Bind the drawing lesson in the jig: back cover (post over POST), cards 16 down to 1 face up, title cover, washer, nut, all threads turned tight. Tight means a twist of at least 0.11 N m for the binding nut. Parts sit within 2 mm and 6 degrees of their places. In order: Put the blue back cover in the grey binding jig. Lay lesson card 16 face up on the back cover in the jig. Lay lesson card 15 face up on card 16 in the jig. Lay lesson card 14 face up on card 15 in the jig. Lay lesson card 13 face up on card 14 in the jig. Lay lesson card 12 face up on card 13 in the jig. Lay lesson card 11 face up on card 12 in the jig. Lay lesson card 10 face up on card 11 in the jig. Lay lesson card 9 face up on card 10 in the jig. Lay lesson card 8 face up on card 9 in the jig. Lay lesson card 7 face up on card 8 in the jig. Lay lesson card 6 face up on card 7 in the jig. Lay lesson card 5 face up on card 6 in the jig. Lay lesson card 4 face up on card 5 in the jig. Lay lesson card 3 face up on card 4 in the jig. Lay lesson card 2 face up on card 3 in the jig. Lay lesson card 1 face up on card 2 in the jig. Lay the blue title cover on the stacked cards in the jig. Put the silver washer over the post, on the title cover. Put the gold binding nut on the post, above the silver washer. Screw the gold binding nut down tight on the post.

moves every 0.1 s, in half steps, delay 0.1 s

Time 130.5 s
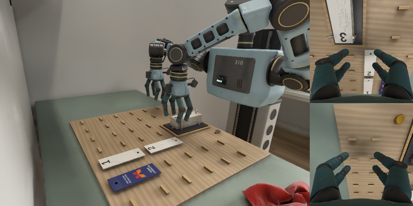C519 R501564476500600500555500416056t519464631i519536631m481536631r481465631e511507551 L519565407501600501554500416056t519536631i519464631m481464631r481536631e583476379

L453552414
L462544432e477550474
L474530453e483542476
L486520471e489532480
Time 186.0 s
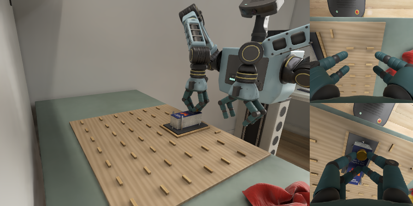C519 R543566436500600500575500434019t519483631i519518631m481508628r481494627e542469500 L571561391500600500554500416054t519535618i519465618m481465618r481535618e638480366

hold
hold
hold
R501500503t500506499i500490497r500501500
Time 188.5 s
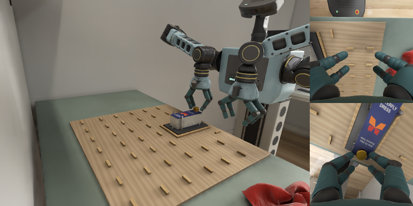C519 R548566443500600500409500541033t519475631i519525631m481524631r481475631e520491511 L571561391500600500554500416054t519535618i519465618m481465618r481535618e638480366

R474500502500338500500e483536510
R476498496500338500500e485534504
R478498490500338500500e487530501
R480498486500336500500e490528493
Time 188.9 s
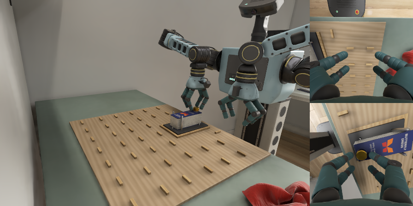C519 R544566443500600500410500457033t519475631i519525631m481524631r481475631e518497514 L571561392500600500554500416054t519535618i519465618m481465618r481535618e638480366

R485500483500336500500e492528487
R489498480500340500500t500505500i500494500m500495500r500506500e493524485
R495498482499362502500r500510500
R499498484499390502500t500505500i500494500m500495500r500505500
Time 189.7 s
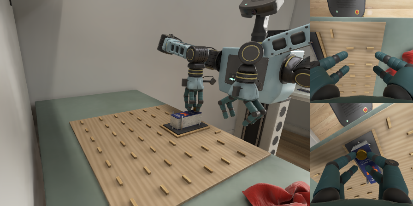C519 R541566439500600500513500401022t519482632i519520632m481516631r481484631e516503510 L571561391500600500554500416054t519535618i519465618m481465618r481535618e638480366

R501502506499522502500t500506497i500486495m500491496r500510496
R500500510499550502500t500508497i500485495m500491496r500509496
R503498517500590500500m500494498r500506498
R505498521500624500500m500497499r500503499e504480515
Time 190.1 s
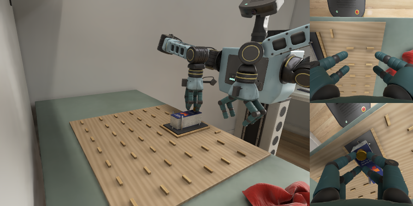C519 R541566439500600500499500400019t519483631i519518631m481508627r481494627e516503511 L571561391500600500554500416054t519535618i519465618m481465618r481535618e638480366

R510498524500646500500e506474516
R516498523500656500500e507470517
R520498521500662500500e509472511
R523498516500662500500e511470505
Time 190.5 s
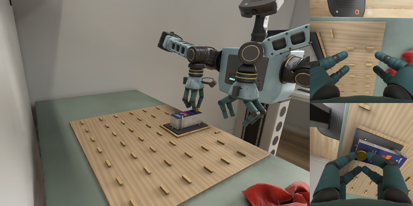C519 R543566443500600500431500428019t519483631i519518631m481508628r481494628e517499513 L571561391500600500554500416054t519535618i519465618m481465618r481535618e638480366

R525498510500664500500e511470498
R527498504500662500500e513470492
R527498499500664500500e516468487
R526498494500662500500e519464484
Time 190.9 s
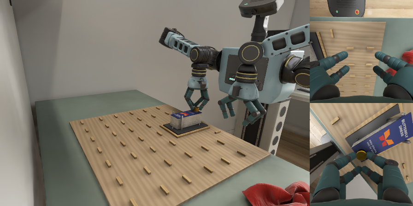C519 R546566444500600500400500506019t519483631i519518631m481508628r481494628e518495513 L571561392500600500554500416054t519535618i519465618m481465618r481535618e638480366

R524498490500664500500
R520498485499664502500
R515500481499664502500
R510498478499662502500e527464472
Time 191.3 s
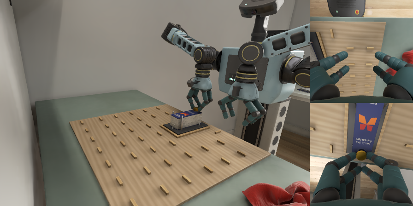C519 R550566442500600501440500580019t519483631i519518631m481508628r481494628e522489510 L571561391500600500554500416054t519535618i519465618m481465618r481535618e638480366

R504498476498662499500e531462473
R500498476498662499500
R493498478500664500500
R489498480500664500500
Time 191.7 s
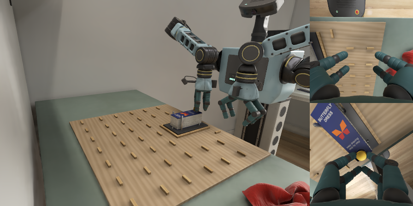C519 R551566438500600500523500597019t519483631i519518631m481508628r481494628e526484506 L571561391500600500554500416054t519535618i519465618m481465618r481535618e638480366

R483498483499664502500
R480498486499662502500e537464482
R477498491499662502500e540462484
R475498497500662500500e543462486
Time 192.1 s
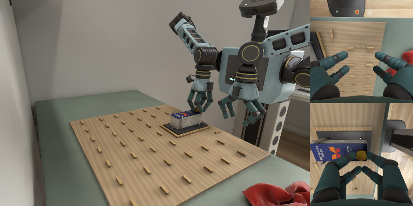C519 R548567435500600500589500545019t519483631i519518631m481508628r481494628e531478502 L571561391500600500554500416054t519535618i519465618m481465618r481535618e638480366

R474498502500662500500
R475498507500658500500
R480498511500638500500
R485498511500612500500
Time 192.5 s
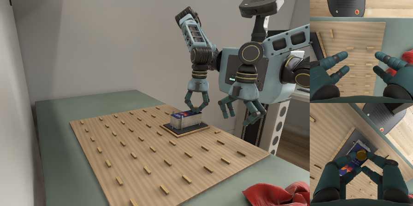C519 R544567435500600500593500462019t519483631i519518631m481508628r481494628e538473501 L571561391500600500554500416054t519535618i519465618m481465618r481535618e638480366

R490498510500572500500
R495498507
hold
hold
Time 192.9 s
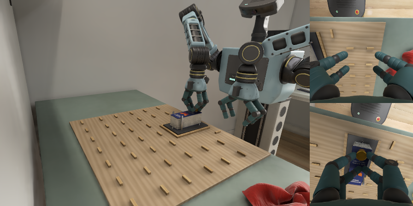C519 R543567436500600500571500430019t519483631i519518631m481508628r481494628e542469500 L571561391500600500554500416054t519535618i519465618m481465618r481535618e638480366

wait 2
R501500503t500506499i500490497m500499500
R502500501500496500500t500502500i500497499r500501500
R503500499500476500500t500499500i500501500m500501500r500499500
R508500496500450500500t500497500i500503500m500503500r500497500
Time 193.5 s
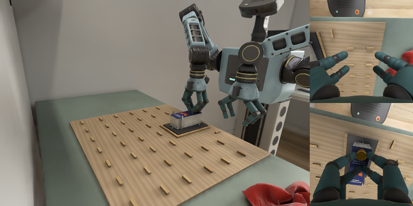C519 R543567436500600500571500430020t519482631i519518631m481508628r481494628e542469500 L571561391500600500554500416054t519535618i519465618m481465618r481535618e638480366

R513500495500410500500t500495499i500505500m500505500r500495500
R519500494499378502500t500492500i500507500m500512502r500487502
R522500496499354502500t500496500i500504500m500512503r500486503
R526498498500344500500m500510502r500488502
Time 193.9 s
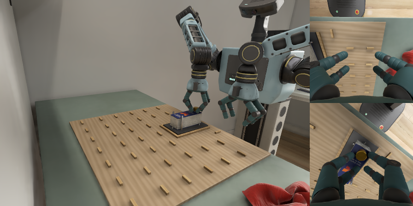C519 R545567435500600500595500470032t519476631i519524632m481515629r481486629e539472501 L571561391500600500554500416054t519535618i519465618m481465618r481535618e638480366

R527498504500340500500m500506501
R525498510500338500500m500504501r500496501
R521498515500338500500e463536515
R519498518500338500500e466534518
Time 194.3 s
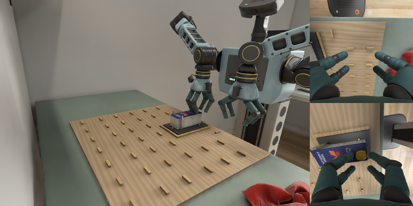C519 R548567435500600500585500552033t519475631i519525631m481523631r481477631e532478502 L571561391500600500554500416054t519535618i519465618m481465618r481535618e638480366

R514498522500338500500e466534521
R512498525500338500500e467536523
R505498528500338500500e466538528
R501498527500338500500e468538529
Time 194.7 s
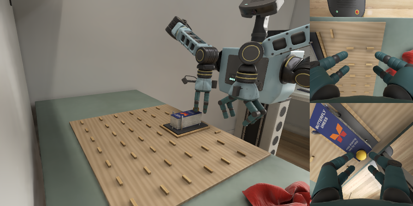C519 R551566438500600500515500599033t519475631i519525631m481524631r481476631e527483505 L571561391500600500554500416054t519535618i519465618m481465618r481535618e638480366

R493500527500338500500e470538530
R490500525500338500500e472538530
R485500521500338500500e473538528
R480498518500338500500e477538526
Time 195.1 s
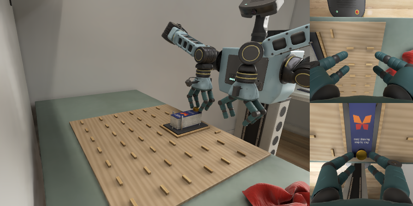C519 R550566442500600500435500576033t519475631i519525631m481524631r481476631e522489509 L571561391500600500554500416054t519535618i519465618m481465618r481535618e638480366

R476498513500338500500e480538522
R475498507500338500500e481538516
R474498502500338500500e484534513
R476498496500336500500e487530505
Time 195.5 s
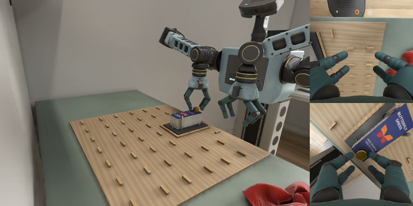C519 R546566444500600500400500499033t519475631i519525631m481524631r481476631e519495513 L571561392500600500554500416054t519535618i519465618m481465618r481535618e638480366

R477500491500336500500
R480498486500338500500
R485500483500338500500
R489498480499342502500t500506500i500494500m500495500r500505500e495522482
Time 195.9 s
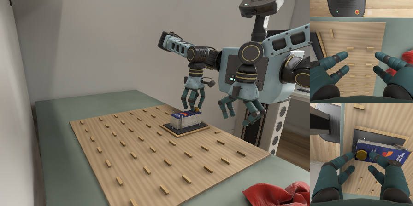C519 R542566442501600500436500423033t519475631i519525631m481524631r481476631e517499514 L571561392500600500554500416054t519535618i519465618m481465618r481535618e638480366

R495500482499360502500t500510500
R499498484499388502500t500505500i500494500m500495500r500505500
R501500491500428500500t500505500i500494500m500495500r500505500
Rt500499500i500499499m500495500r500505500
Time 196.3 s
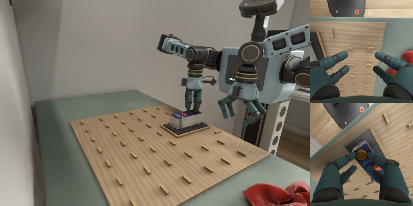C519 R541566440500600500503500400023t519482631i519520632m481519631r481481631e516503511 L571561392500600500554500416054t519535618i519465618m481465618r481535618e638480366

R501502498500484500500t500503499i500495498m500497499r500503499
R502502501500498500500t500506497i500490496m500493497r500506497
R501500506500522500500t500509497i500487495m500491496r500509496
R500500510500552500500
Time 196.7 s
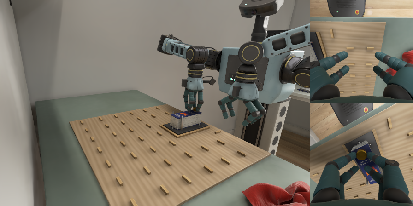C519 R541566439500600500513500401020t519483631i519519631m481513630r481486629e516504511 L571561391500600500554500416054t519535618i519465618m481465618r481535618e638480366

R503498517500590500500i500487496e503484514
R507498522500624500500
R511498522500646500500
R516498523500656500500
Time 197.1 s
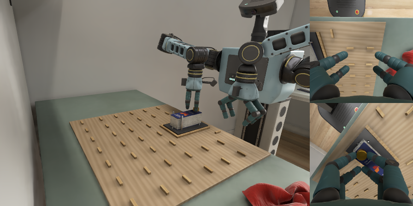C519 R542567441500600500466500406019t519483631i519519631m481508627r481492627e516502512 L571561391500600500554500416054t519535618i519465618m481465618r481535618e638480366

R519498518500660500500e509472508
R523498516500662500500e512468504
R525498510500664500500e514466497
R528498505500664500500e514468490
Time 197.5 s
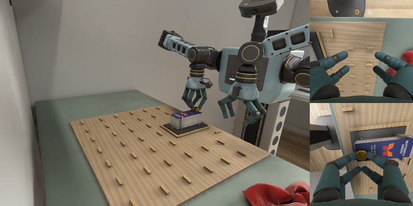C519 R544567444500600500407500463019t519483631i519518631m481508627r481492627e517498514 L571561392500600500554500416054t519535618i519465618m481465618r481535618e638480366

R527498499500664500500e516468484
R526498494500662500500e518466481
R522498489500662500500e521464476
R520498485500662500500e523464474
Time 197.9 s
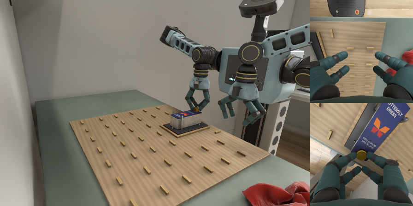C519 R548567443500600500412500547019t519483631i519518631m481508627r481492627e519493512 L571561392500600500554500416054t519535618i519465618m481465618r481535618e638480366

R515498481500664500500e524464473
R510498478499664502500e527464472
R504498476499664502500e528464473
R500498476499662502500e531464473
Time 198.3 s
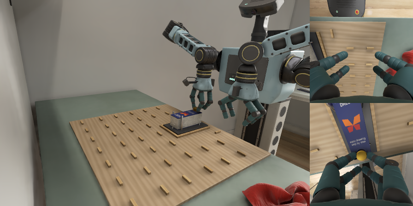C519 R551567440500600501480500598019t519483631i519518631m481508627r481492627e523487508 L571561391500600500554500416054t519535618i519465618m481465618r481535618e638480366

R493498478500662500500e531464476
R488498479499662502500
R484498481499664502500
R480498486499664502500
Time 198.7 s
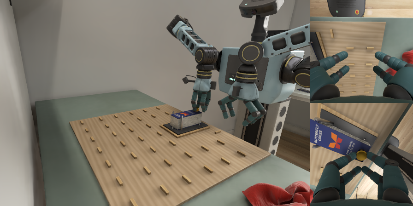C519 R549567436500600501561500579019t519483631i519518631m481508627r481492627e528482504 L571561391500600500554500416054t519535618i519465618m481465618r481535618e638480366

R477498491499664502500
R475498497500662500500
R476498503500662500500e542462492
R475498507500658500500
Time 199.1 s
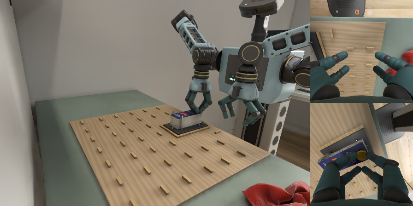C519 R546567435500600500600500504019t519483631i519518631m481508627r481492627e533476501 L571561391500600500554500416054t519535618i519465618m481465618r481535618e638480366

R480498511499638502500
R485496511499610502500
R493496510499572502500
R497498508
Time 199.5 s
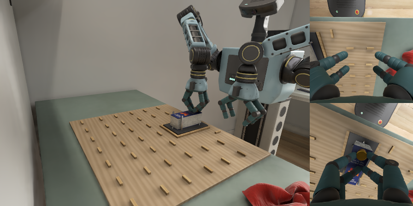C519 R543567436500600500578500437019t519483631i519518631m481508627r481492627e540471501 L571561391500600500554500416054t519535618i519465618m481465618r481535618e638480366

R499498504500516500500
hold
hold
hold
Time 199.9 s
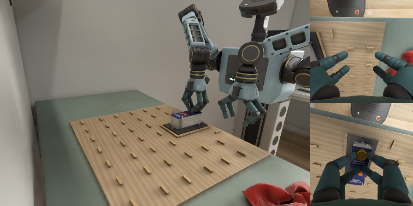C519 R543567436500600500570500429019t519483631i519518631m481508627r481492627e541470501 L571561391500600500554500416054t519535618i519465618m481465618r481535618e638480366

R501500503t500506498i500491497
R502500501500496500500t500502499i500497499
R503500499500476500500t500499500i500501500m500501500r500499500
R508500496500450500500t500497500i500503500m500503500r500497500
R513500492500412500500t500495500i500505500m500506501r500494501
R517498493500380500500t500493500i500506500m500512502r500489502
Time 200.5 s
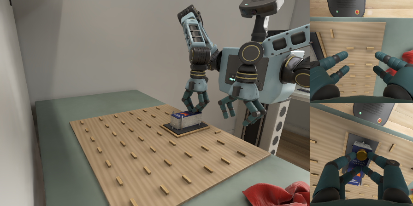C519 R543567436500600500580500440024t519481631i519520631m481509627r481491627e540470500 L571561391500600500554500416054t519535618i519465618m481465618r481535618e638480366

R523498494500358500500t500495500i500504500m500512503r500488503
R526498498500348500500i500501500m500510503r500490503
R527498504500344500500m500506502r500493502
R525498510500344500500m500504501
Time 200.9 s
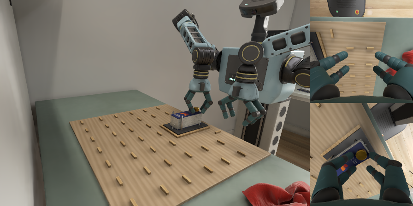C519 R546567435500600500600500509034t519475631i519525631m481521630r481479630e535475501 L571561391500600500554500416054t519535618i519465618m481465618r481535618e638480366

R521498515500342500500e465534515
R519498518500342500500e467534516
R515498520500342500500r500499500e468534519
R511498522500342500500e468536522
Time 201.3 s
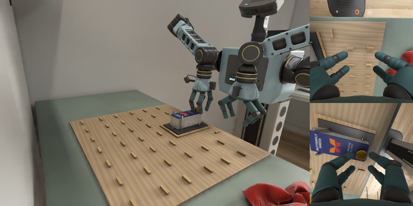C519 R550567437500600500559500581033t519475631i519524631m481524631r481476631e529481503 L571561391500600500554500416054t519535618i519465618m481465618r481535618e638480366

R506498526500342500500e467536526
R501498527500342500500e471536528
R496498527500342500500e471534531
R492498526500346500500t500505500i500495500m500495500r500505500e473536528
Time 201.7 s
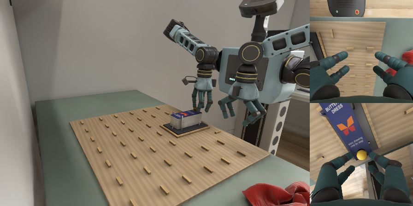C519 R551566440500600500479500598033t519475631i519524631m481524631r481476631e524486507 L571561391500600500554500416054t519535618i519465618m481465618r481535618e638480366

R491498520500366500500t500510500r500510500e479532524
R490498515500392500500i500495500m500495500r500504500e483526517
R492500509500430500500t500505500i500495500m500495500r500505500
R497500505500462500500t500499500i500499500m500495500r500503500
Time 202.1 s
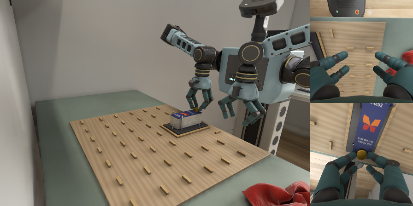C519 R549566443500600500421500561022t519482631i519521631m481519631r481482631e521491511 L571561392500600500554500416054t519535618i519465618m481465618r481535618e638480366

R499502504t500503499i500496498m500497499r500503499
R501502503500498500500t500507498i500491497m500494498r500507498
R504502501500522500500t500509497i500487496m500491496r500510496
R507500497500548500500
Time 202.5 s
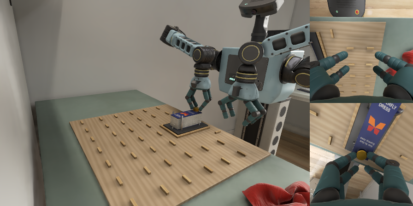C519 R549566443500600500415500553021t519483631i519519631m481514630r481487630e520492512 L571561391500600500554500416054t519535618i519465618m481465618r481535618e638480366

R510500492500584500500t500509497i500487496
R514498487500616500500i500488496e519472479
R512498482500636500500m500499500r500501500e524466475
R509498480500646500500e527464472
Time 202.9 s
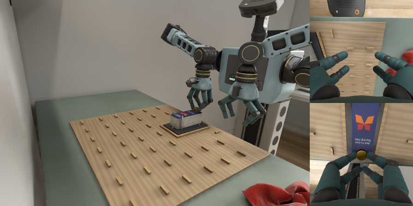C519 R550567442500600500446500584019t519484631i519519631m481508627r481493627e521490510 L571561392500600500554500416054t519535618i519465618m481465618r481535618e638480366

R505498479500650500500e528466473
R500498478500652500500e527466475
R495498479499652502500e529466476
R491498482499652502500e529466479
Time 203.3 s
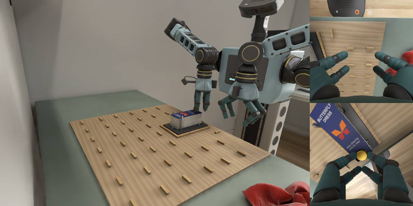C519 R551567438500600500523500597019t519484631i519519631m481508628r481493628e525485506 L571561391500600500554500416054t519535618i519465618m481465618r481535618e638480366

R486498485499652502500e531468483
R482498488500650500500e532468486
R484496491500630500500
R486496495500604500500
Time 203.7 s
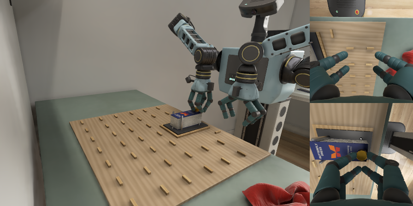C519 R548567435500600500586500551019t519484631i519518631m481508628r481493628e530480503 L571561391500600500554500416054t519535618i519465618m481465618r481535618e638480366

R491496499500568500500
R494498501
hold
hold
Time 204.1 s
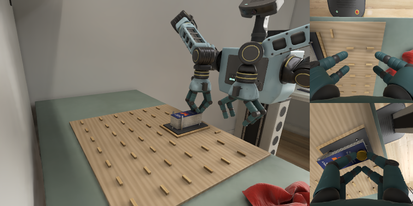C519 R547567435500600500599499517019t518484631i519518631m481508628r481493628e533477502 L571561391500600500554500416054t519535618i519465618m481465618r481535618e638480366

hold
hold
R501498503499504502500t500510496i500484494m500495498r500505498
R501500503499508502500t500518492i500473487m500484491r500516491
R498500503500514500500t500525487i500463478m500475484r500525483
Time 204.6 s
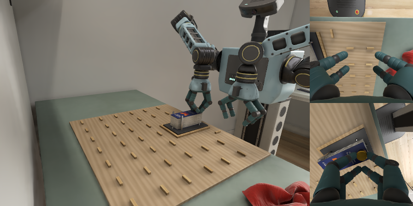C519 R547567435500600500599500515018t518484631i519518631m481507627r481494627e533477502 L571561391500600500554500416054t519535618i519465618m481465618r481535618e638480366

R498502503500520500500t500525487i500463478m500476484
R496502502500528500500t500526487i500463478m500476484
R496502502500534500500r500524484
R495500504500538500500t501525487
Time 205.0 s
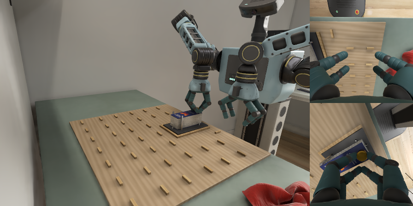C519 R546567435500600500600500504016t518485630i519518631m481506627r481496627e534476501 L571561391500600500554500416054t519535618i519465618m481465618r481535618e638480366

R495500504500540500500
R495500504500542500500
R495500504502542501500
R495500504499540502500
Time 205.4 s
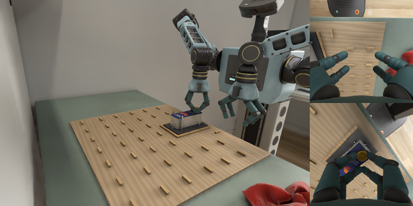C519 R545567435501600500598499483016t518485630i519517631m481506627r481496627e535475501 L571561391500600500554500416054t519535618i519465618m481465618r481535618e638480366

R495500504499536502500
R497500505499530502500
R498500503500522500500
hold
